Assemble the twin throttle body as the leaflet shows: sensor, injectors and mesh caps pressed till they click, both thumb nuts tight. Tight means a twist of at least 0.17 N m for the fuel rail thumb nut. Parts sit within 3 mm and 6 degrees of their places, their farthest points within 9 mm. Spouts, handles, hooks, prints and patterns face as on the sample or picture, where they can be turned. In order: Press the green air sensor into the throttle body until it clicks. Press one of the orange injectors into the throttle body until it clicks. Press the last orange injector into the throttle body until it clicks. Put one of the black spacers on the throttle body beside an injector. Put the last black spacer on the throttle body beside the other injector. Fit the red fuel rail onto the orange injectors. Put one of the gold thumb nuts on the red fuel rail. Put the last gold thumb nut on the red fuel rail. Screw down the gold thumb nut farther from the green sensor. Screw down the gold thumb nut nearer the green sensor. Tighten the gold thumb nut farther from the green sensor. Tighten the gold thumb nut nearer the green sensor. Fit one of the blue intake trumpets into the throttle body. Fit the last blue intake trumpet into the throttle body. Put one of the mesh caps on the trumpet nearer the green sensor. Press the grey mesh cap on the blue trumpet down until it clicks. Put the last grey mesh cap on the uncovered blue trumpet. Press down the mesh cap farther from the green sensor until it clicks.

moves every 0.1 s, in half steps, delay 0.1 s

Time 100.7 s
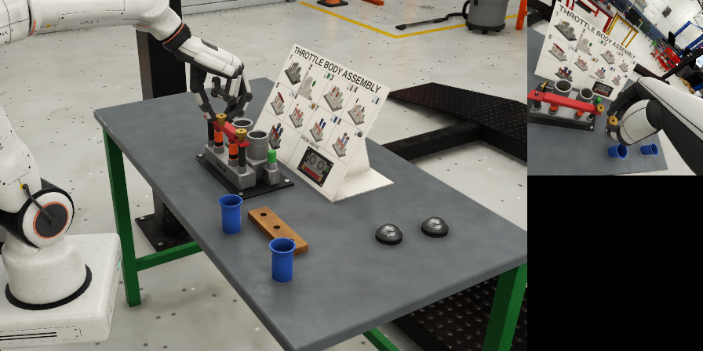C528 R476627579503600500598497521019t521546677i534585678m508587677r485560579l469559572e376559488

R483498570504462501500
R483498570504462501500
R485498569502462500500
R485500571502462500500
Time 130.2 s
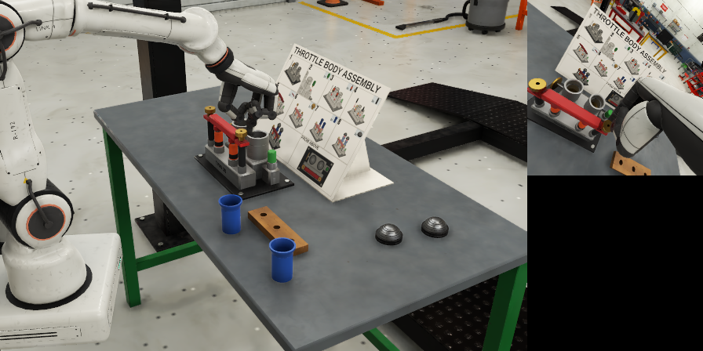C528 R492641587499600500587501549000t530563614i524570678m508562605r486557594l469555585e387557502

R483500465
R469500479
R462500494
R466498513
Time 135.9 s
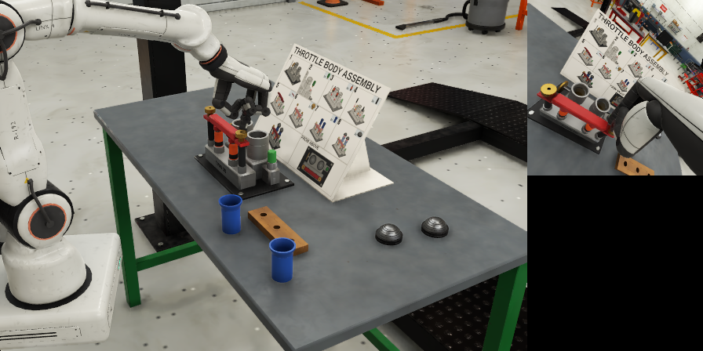C528 R489641592500600500587500549000t530563614i524568677m508562605r486557594l469555585e388557502

R506504487i500499500
R504504486
R504504486
R504504486i501496499
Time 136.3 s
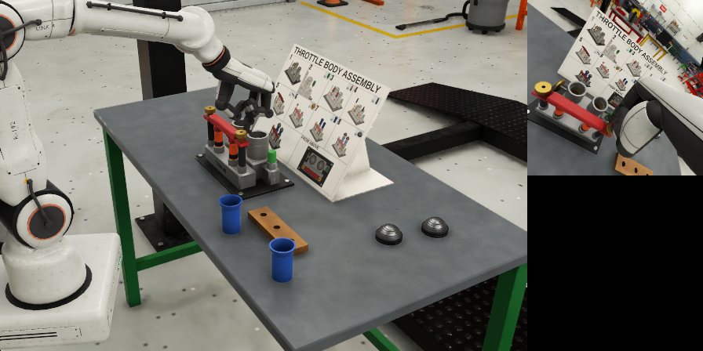C528 R491641590500600500587500549000t530563614i524571678m508562605r486557594l469555585e388557502

R502504484
R500502484i501496499
R500502486i501494498
R500502486
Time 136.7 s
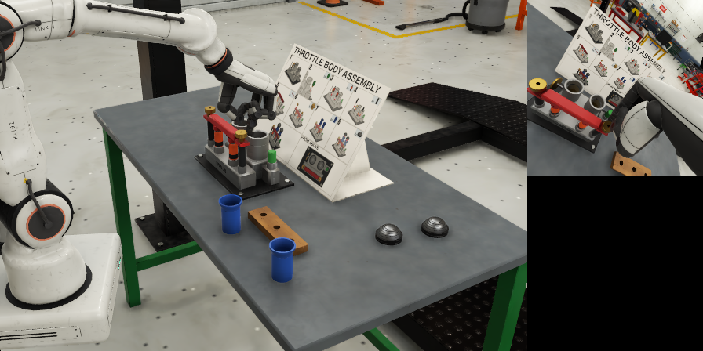C528 R492641588500600500587500549000t530563614i524571678m508562605r486557594l469555585e387557502

R500500486i500494498
R498500486i500494498
R496500487
R494500487
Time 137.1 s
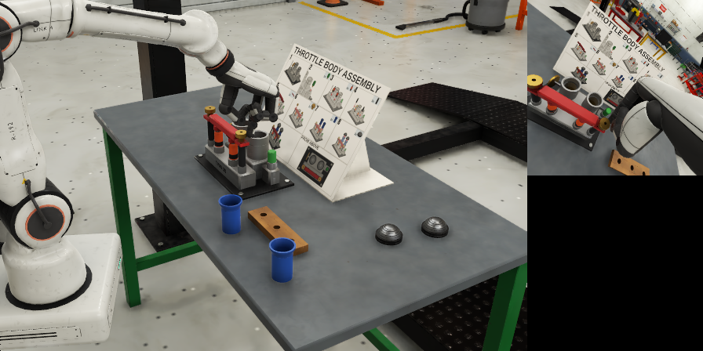C528 R493642585500600500587500549000t530563614i524568677m508562605r486557594l469555585e386557502

R492500489
R492498489
R492498489
R492498489
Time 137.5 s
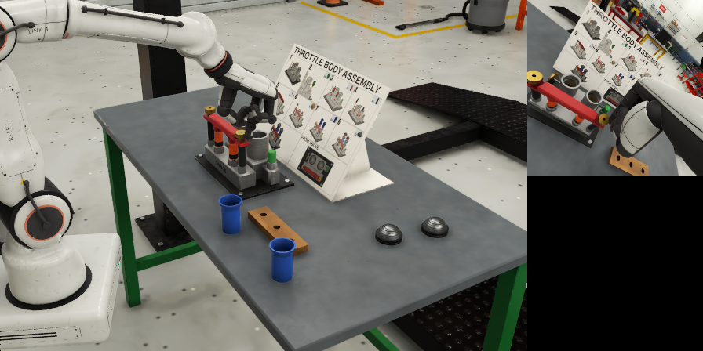C528 R492642583500600500587500549000t530563614i525567676m508562605r486557594l469555585e385557500

R492498489i500498499
R491500491i500499500
R490500496i500501500
R490498498i500503501
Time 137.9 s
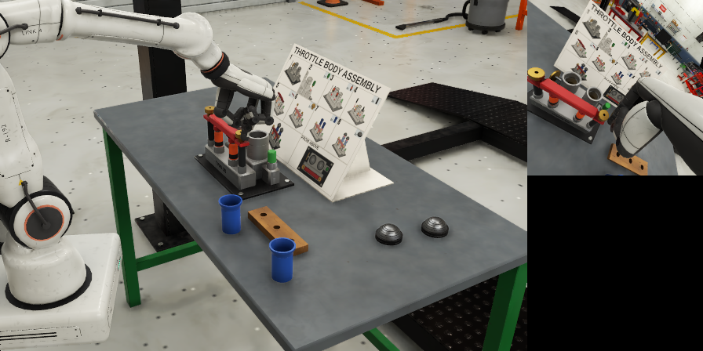C528 R490642581500600500587500549000t530562614i525564676m508562605r486557594l469555585e383557499

R488498500
R488498500i499502501
R488500500
R488500502i500499500
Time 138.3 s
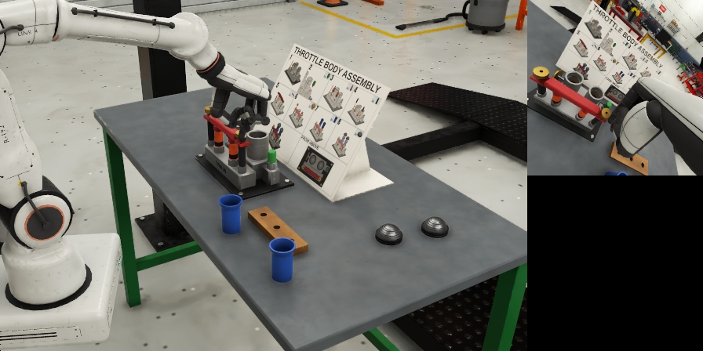C528 R488642581500600500587500549000t530563614i525568677m508562605r486557594l469555585e381557498

R487500504i500499500
R489500508i500501500
R492498511
R494496513
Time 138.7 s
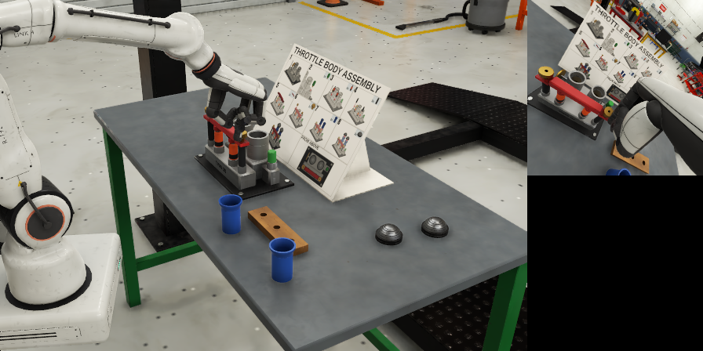C528 R486642581500600500587500549000t530562614i525565676m508562605r486557594l469555585e380557497

R494496513i499504501
R494496513i499504501
R496494512i498508503
R498494512i498509503
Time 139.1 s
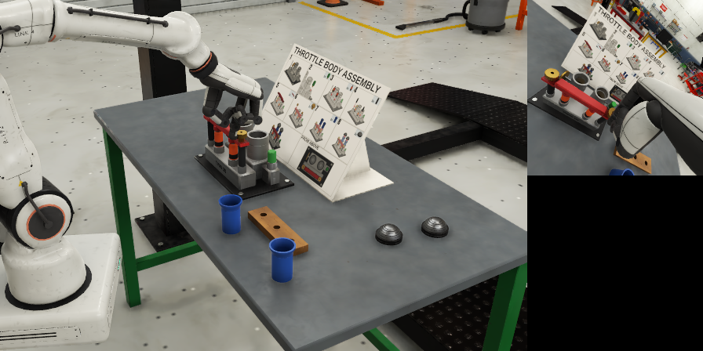C528 R484642583500600500587501549000t530561614i525562675m508562605r486557594l469555585e381557496

R498494512i499506502
R498494512i498508503
R498496512i498509503
R498496512i498510503
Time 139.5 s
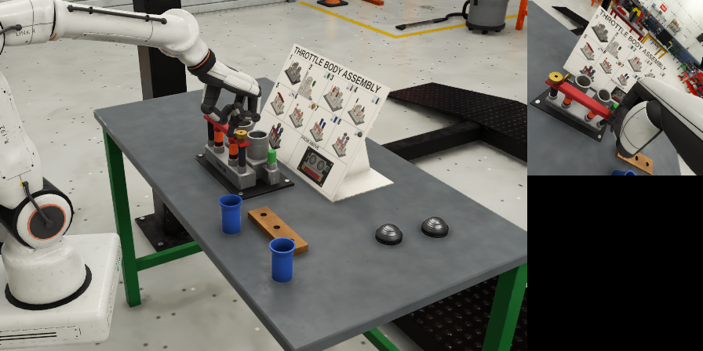C528 R483641586500600500587501549000t530562614i525563675m508562605r486557594l469555585e381557497

R500494512
R502496512i498511503
R504498511
R507500509i498510503
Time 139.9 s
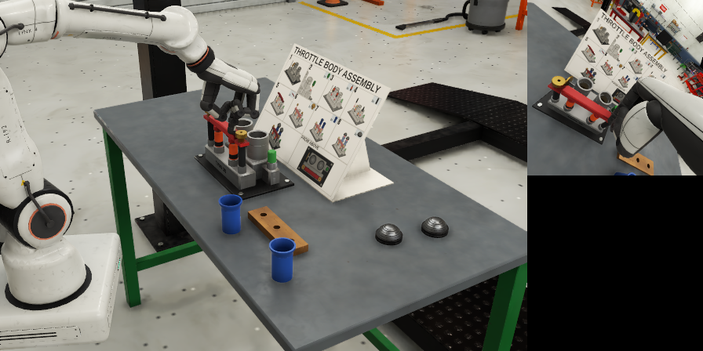C528 R482641588500600500587500549000t530562614i525566676m508562605r486557594l469555585e382557497

R509498509i498510503
R509498509
R507498507
R507498507i499505501
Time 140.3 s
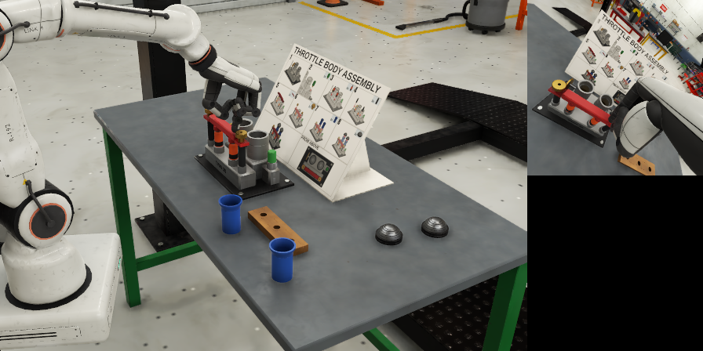C528 R483641591500600500587501549000t530563614i523573678m508562605r486557594l469555585e384557499

R507498505
R508500501i501496499
R510498498i501494498
R511498496i501495498
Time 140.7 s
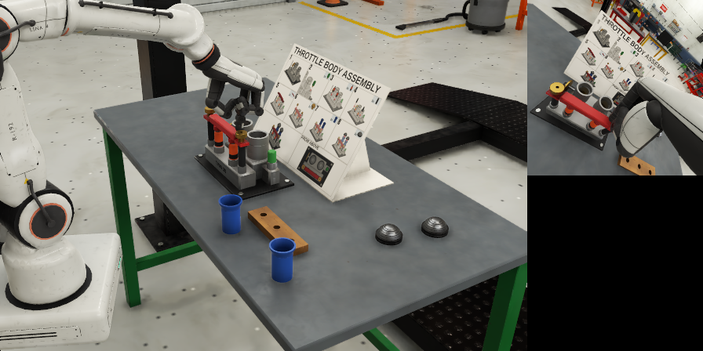C528 R485641592500600500587501549000t530563614i523574679m508562605r486557594l469555585e386557500

R510500498
R510500498i499502501
R510500498i499505502
R509500495i499503501
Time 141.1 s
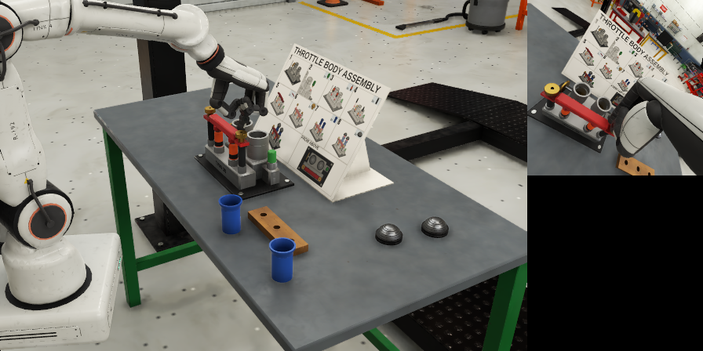C528 R488641592500600500587500549000t530563614i524570678m508562605r486557594l469555585e387557502

R507500491i501496499
R508500489
R506502489i500499500
R506502489i500497499
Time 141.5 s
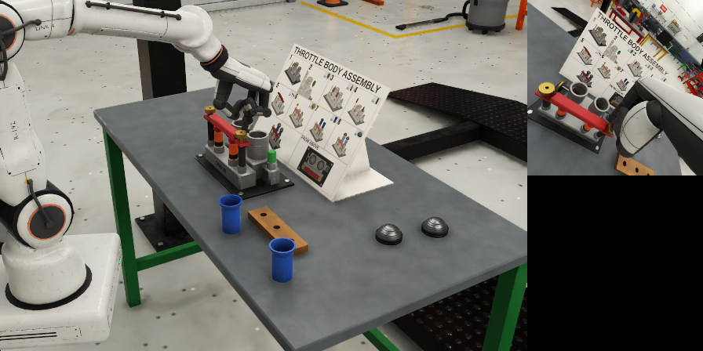C528 R490641591500600500587500549000t530563614i524571678m508562605r486557594l469555585e388557502

R506502487i500496499
R506502487i501495498
R504502485
R502500484
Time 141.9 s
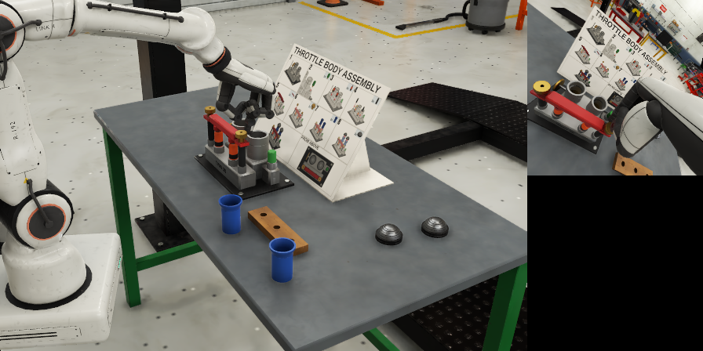C528 R491642589500600500587500549000t530563614i524571678m508562605r486557594l469555585e388557502

R500500484i500498500
R500500486i500499500
R500500486i500498499
R502498486i501494498
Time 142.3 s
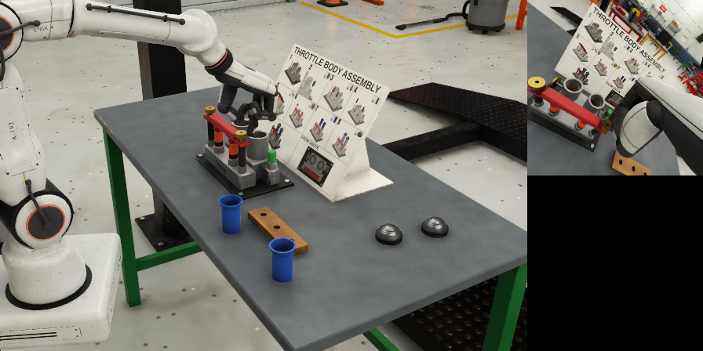C528 R492642586500600500587500549000t530563614i524572678m508562605r486557594l469555585e387557502

R502498488i501493498
R498498488i502489497
R494500489i501492497
R492500489i501494498
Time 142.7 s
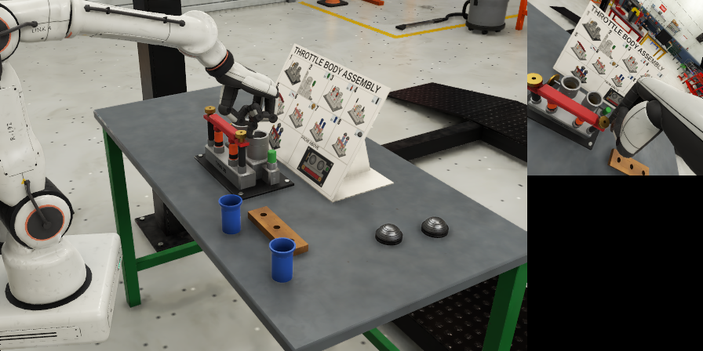C528 R493642584500600500587500549000t530563614i524568677m508562605r486557594l469555585e386557501

R492500489
R492498489
R492498489i500498499
R492498489
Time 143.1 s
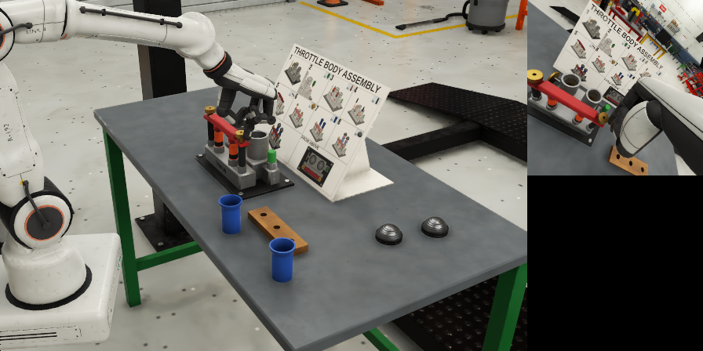C528 R491642582500600500587500549000t530562614i525565676m508562605r486557594l469555585e384557500

R491498495
R490498498i500501500
R488500498i500502501
R488500498
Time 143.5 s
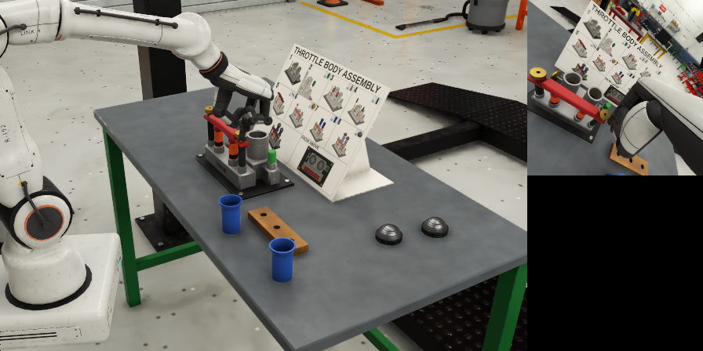C528 R489642581500600500587500549000t530562614i525563675m508562605r486557594l469555585e382557499

R488498500i499503501
R488498502i499504501
R488500502i499504501
R489500506i499505501
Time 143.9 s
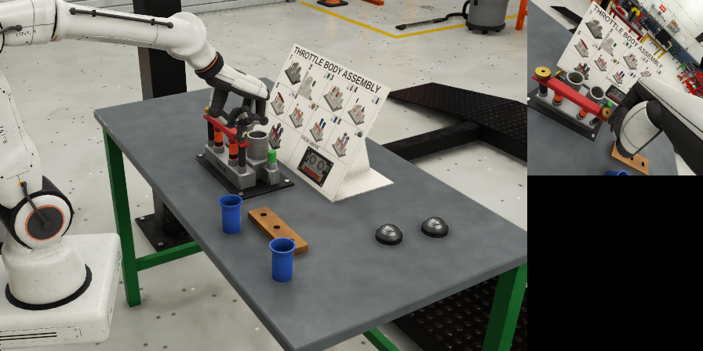C528 R487642581500600500587500549000t530562614i525566676m508562605r486557594l469555585e381557497

R491500509
R500500500500500500500i499505502
Ri499506502
Ri499506502
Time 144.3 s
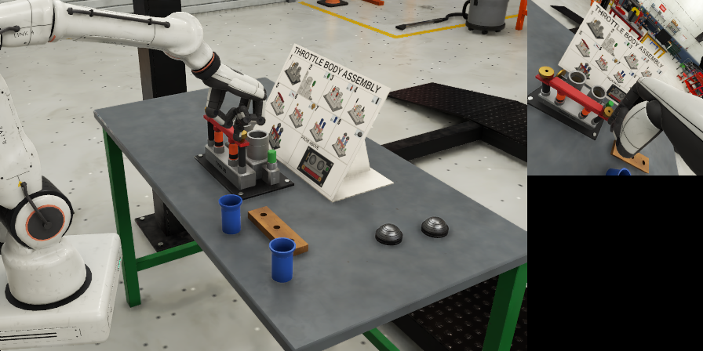C528 R486642581500600500587500548000t530562614i525566676m508562605r486557594l469555585e380557497

Ri499507502
Ri499507502
Ri499507502
Ri499508502
R500496498
R499494494
R499486492i498509503
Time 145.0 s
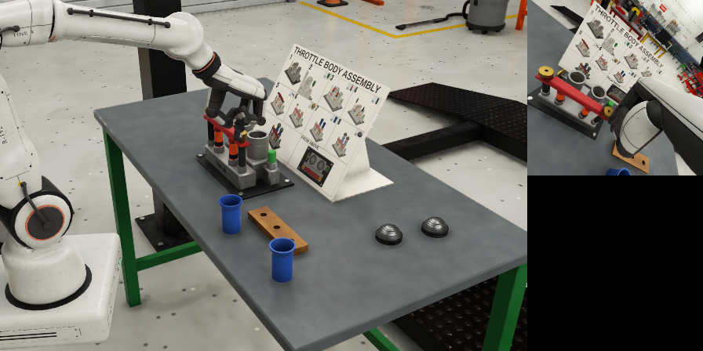C528 R486641581500600500587500549000t530562614i525567677m508562605r486557594l469555585e380558496

R499480494i499505501
R500474498i500501500
R500474500i500498499
R500482498
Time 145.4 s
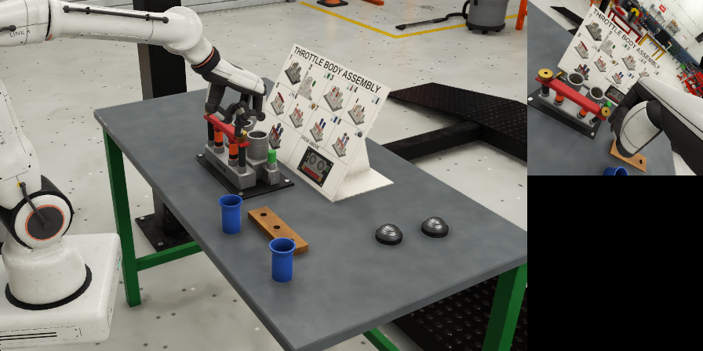C528 R486637580500600500587500549000t530563614i525567676m508562605r486557594l469555585e379558496

R500492498
Ri500502501
hold
hold
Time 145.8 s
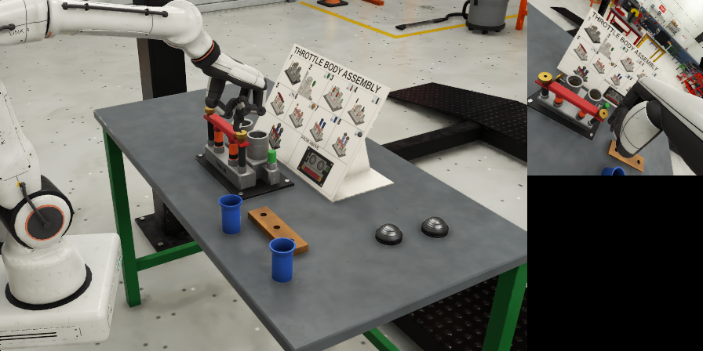C528 R486635580500600500587500549000t530562614i525566676m508562605r486557594l469555585e379558496

Rt500501504i499507502m500499502
Rt499497526i499521505m499501519
Rt495472555i502555506m498519549
Rt492433556i503569501m499562565l501500500
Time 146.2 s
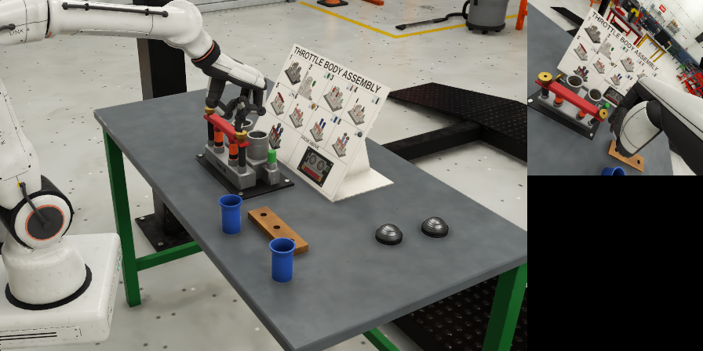C528 R486636580500600500587500549000t529562630i524577680m508561618r486557594l469555585e379558496

Rt493427533i506554498m500574549
Rt497454508i508529495m502564521l501500500
Rt499482498i506514497m502533503l501500500
Rt500494499m502514500
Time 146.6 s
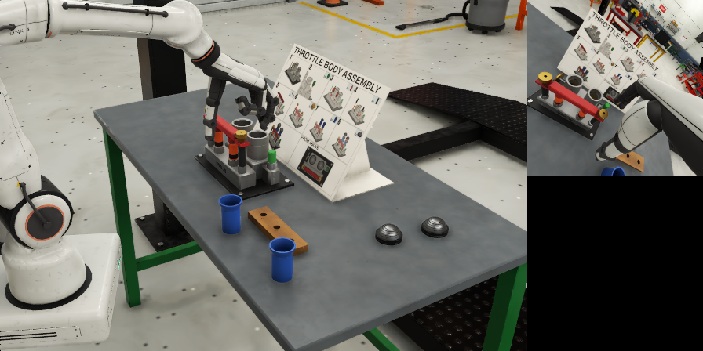C528 R486636580500600500587500549126t522490677i530640680m507635678r486557594l469555585e379558496

hold
Rt500502501i501502500m501500500
R498494498t500509501i500497500m500493500
R498488500t500512501i500490500m500489500
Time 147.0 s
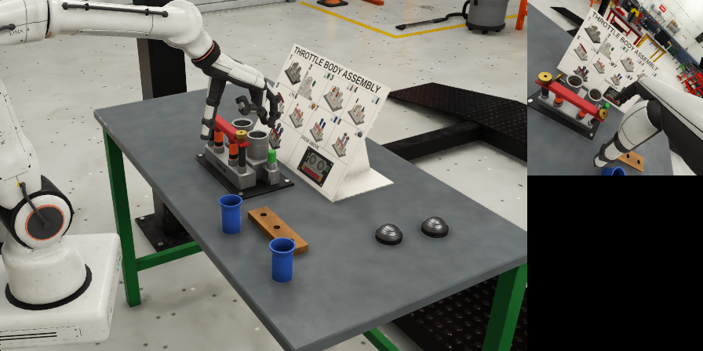C528 R486636580500600500587500549136t521486676i533645678m509648678r486557594l470555585e379558496

R497484506500496500500t500511500i500489500m499488500
R494482513500490500500i500490499m500488500
R489482521502486500500i500490500m500488500
R486484526502484500500t500503498i500489500m500488500
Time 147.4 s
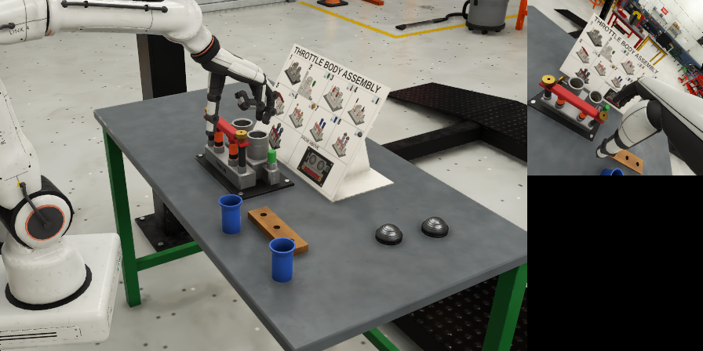C528 R485633582500600500586500552112t522501678i533632678m509634678r486557594l470555585e379558496

R485488530500482500500t500509500i500488500m500488500
R485490534500482500500t500512500i500489500m500488500
R484490536502482500500t500512500i500489500m500488500
R483490534502480500500t500511500i500488500m500488500
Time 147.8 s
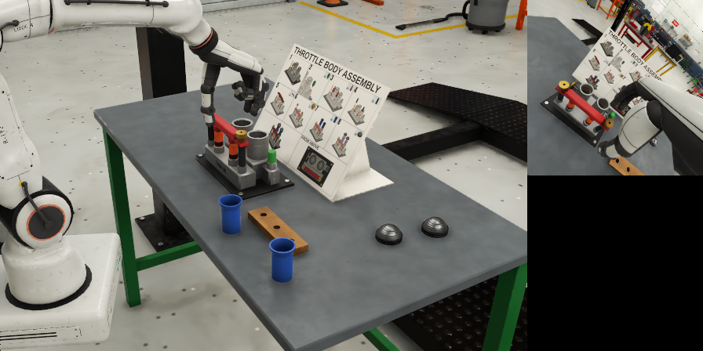C528 R482630589500600500578500563089t522508677i533618678m509619678r486557594l470555585e381557497

R483492532502480500500t500511500i500488500m500488500
R485492534504480501500t500511500i500488500m500488500
R485494534502480500500t500510500i500488500m500488500
R483494534502480500500t500510500i500494500m500494500
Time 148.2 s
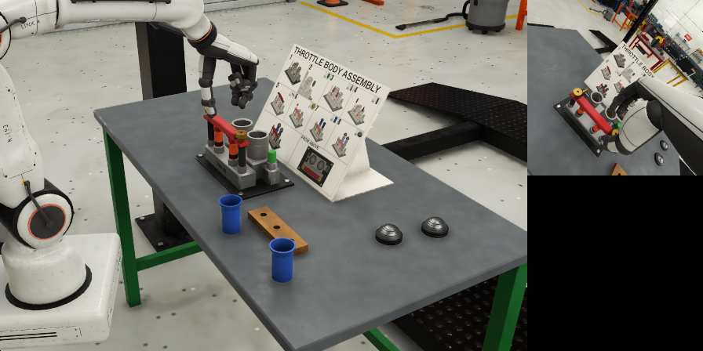C528 R478628598500600501566499575056t522524677i533601678m509601678r486557594l470555585e384557499

R483494532502482500500t500510500i500494500m500494500
R485494532504482501500t500511500
R485494534504480501500t500501499m500497499
R483494534502480500500t500504499i500496499m500496499r500500497l500501498
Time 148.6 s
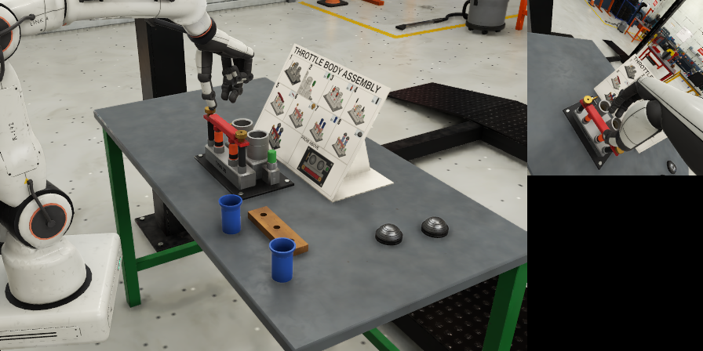C528 R475627605501600501556499583039t522534677i533594678m509594678r486557594l470555585e386557501

R483496534502482500500t500503500i501500500m500501500r499500500l501500500
R485496532502482500500t500504500i500499500m500499500r499500500
R485498532502480500500t500506499i500498499m500498499r500501498l501500498
R485498534502480500500t499500500i500501500m500501500r500500501l500500501
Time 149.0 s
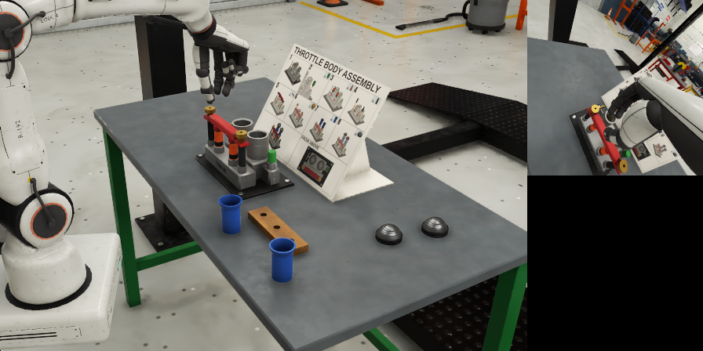C528 R471626613501600502542498591033t522538676i534592678m509593678r485557593l470555584e390557504

R483502534502480500500t499500500l500500501
R483504534504480501500t500499501r500500502
R485514530504482501500
R488524524502486500500
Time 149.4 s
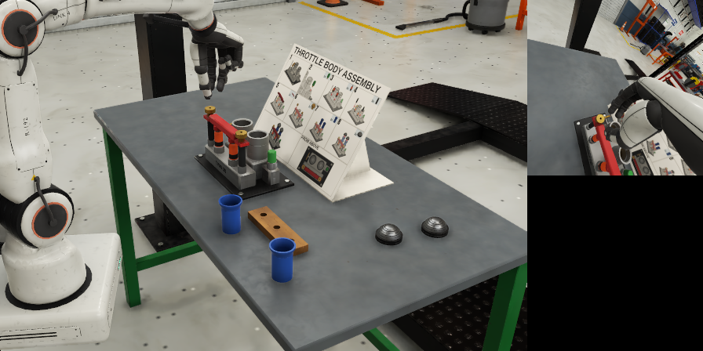C528 R467627622501600503526497597033t521539676i534593678m509594678r486557594l469555585e395557510

R491532517502490502500
R495532507
R498526500
R498516498
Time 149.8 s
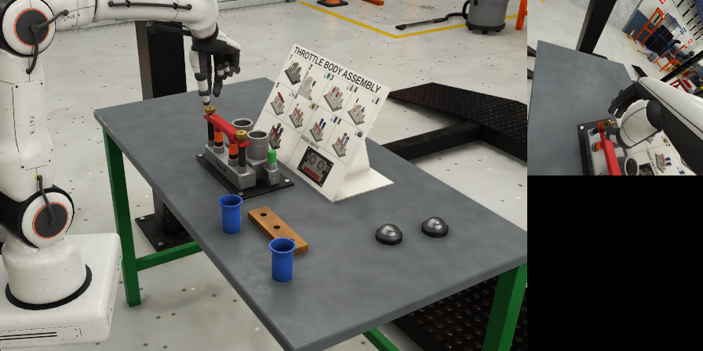C528 R466634625499600503520497598032t521540677i534593678m509594678r486557594l470555585e397557512

R498508498
R500502498
hold
hold
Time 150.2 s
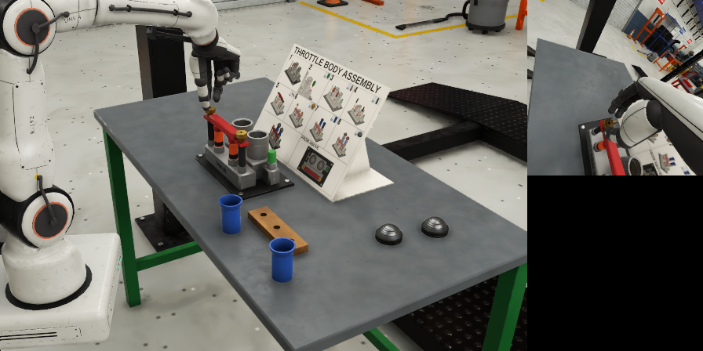C528 R466636625499600504520497598032t521540677i534593678m509594678r486557594l470555585e397557512

R498500498
R498508498500500498500
R500518498
R500522498
R500520498t500503500i500497500m500498500
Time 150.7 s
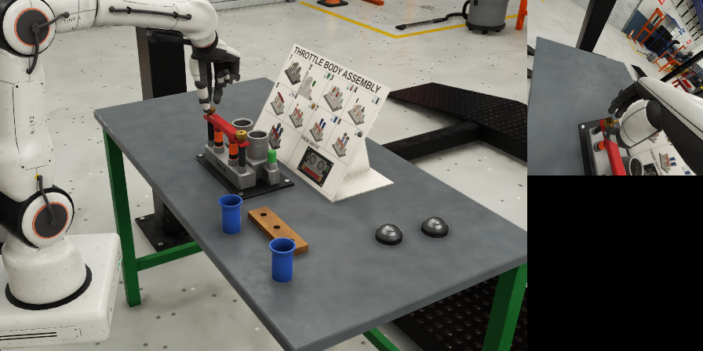C528 R466638625500600504520496598032t521540677i534593678m509594678r486557594l470555585e397557512

R500510498t500509500i500491500m500492500
R498504498500502498500t500501500i500499500m500500501
R498500498500504498500t500510497i499498498m500498498r500500498l501500498
Rt501523492i498493496m499494496r500500496l501500496
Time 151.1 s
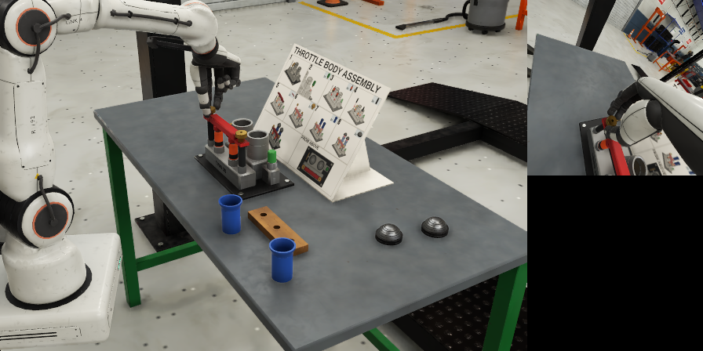C528 R466641625501600504521496598026t522543677i534589678m509590678r486557594l470555585e397557512

R500498498500502500500t503540485i497480494m499481492r500500496
R502496500500506500500t503541484i497480494m499481493r500500496l501501496
R502496500500522500500t502539484r500500496l501501496
R502498498500538498500i497483494r500501496
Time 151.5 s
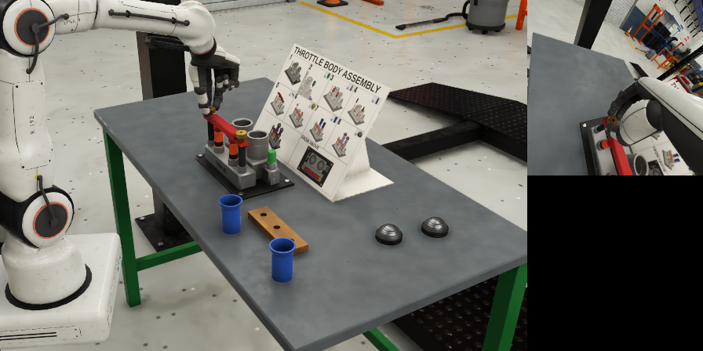C528 R465642625500600503524497597017t523547676i533585677m508587676r486557589l470556581e397557512

R502498498500544498500t504539484r500501496l500501497
R502498498500542498500r500501496l500501497
R502498498500542498500
R502498498500542498500r500501496l500501497
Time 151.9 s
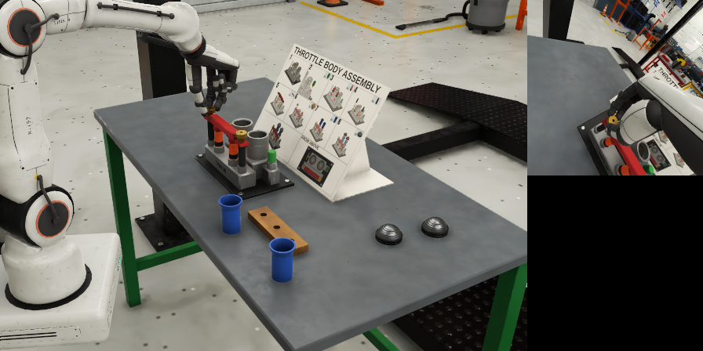C528 R465642625501600503555497583017t522548676i533585677m508587677r486558584l470558576e393557509

R502498498500544498500
R502498498500548498500
R502498498498548500500r499502499l500501499
R505498497498550500500
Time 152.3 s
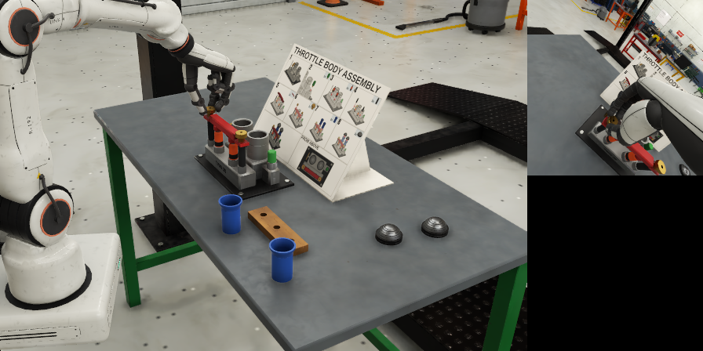C528 R465642625502600503577497564017t521548676i533585677m508588677r486558581l469558573e393557509

R505498497498540498500
R505498495498522498500t509537484i497485494r500502499
hold
Rt511536485i497486495
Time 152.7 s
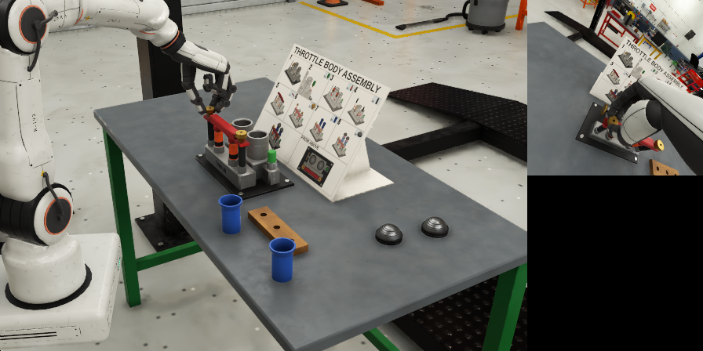C528 R465642626503600502591496541016t518548676i533584677m509588677r486560580l469559573e394557513

hold
R500498498500500500500
hold
hold
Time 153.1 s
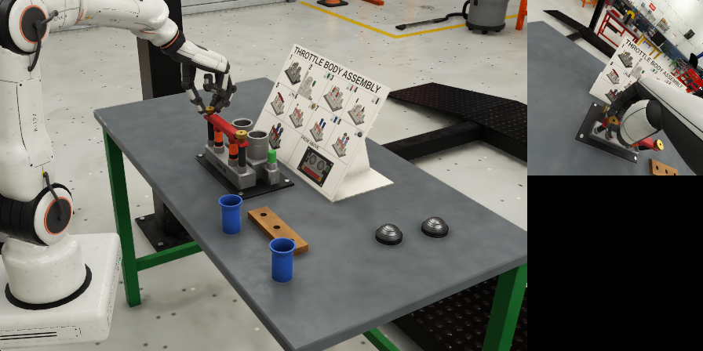C528 R465642626503600501591496541016t521548676i533584677m508588677r486561580l469559572e394557513

hold
R500498498500500500500
hold
Rt509536485
hold
Rt507527490i498489496m500486494
R503498494t502509497i499496499m500495498
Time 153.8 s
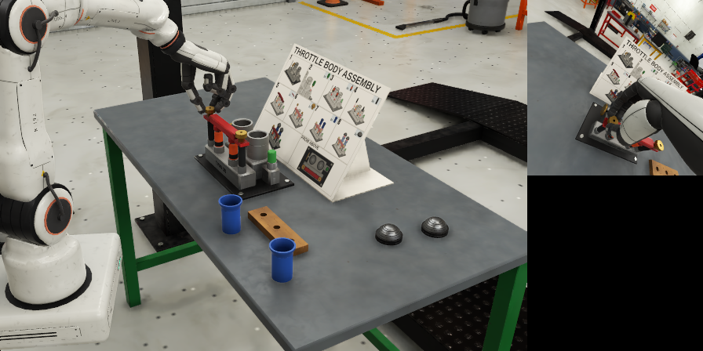C528 R465642626503600501591496542016t522548676i533584677m508588677r486561580l469559572e394557513

R505498493500502500500t499500500i500501500m500501500
Rt499499500i500501500
R505498495t499499500i500502500m500502500
R503498496500500500500t499499500i500502500m500502500
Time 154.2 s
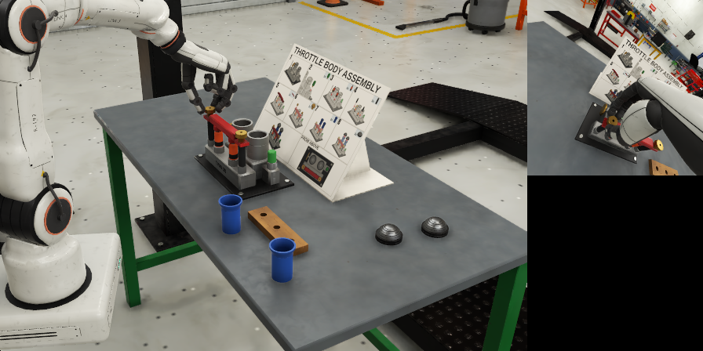C528 R465642625503600502591496541022t522545676i534586677m508590677r486561580l469559572e394557513

R503500496500498500500t499495500i500505500m500505500r500499502l500499502
R501500496500496500500t499495500i499506500m500503500r500500505l500500504
R500498498500494500500t499495500i500504501r500497508l500499505
R500498498500488500500t500498500r500499504l502496506
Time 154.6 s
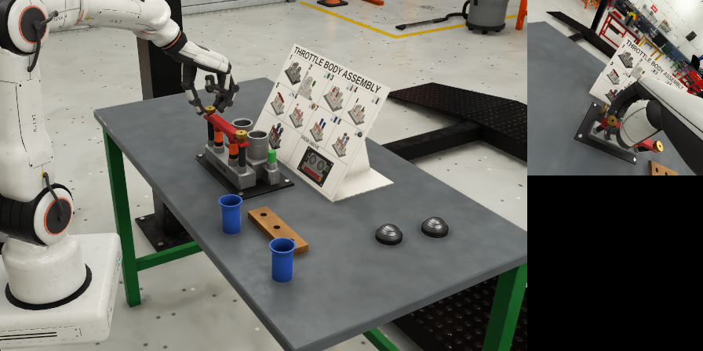C528 R465642625503600501590497543031t521540676i533592677m508594677r486561583l468559575e394557513

R501498496500478500500i500501500r500496506l501497507
R503498494500474500500t500501500r500498507
R503498494500472502500
R503498496500472502500l501500502
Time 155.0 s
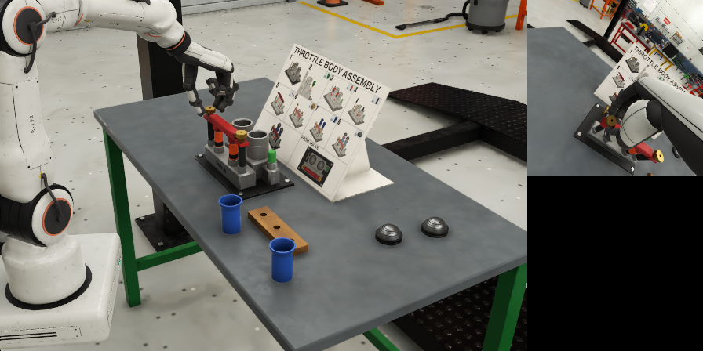C528 R466642625503600501582497558032t521539676i533593678m508594677r486557592l469556583e393557511

R503498496500472500500
R501498496500466500500
R501498496502462502500
R501498496502458502500
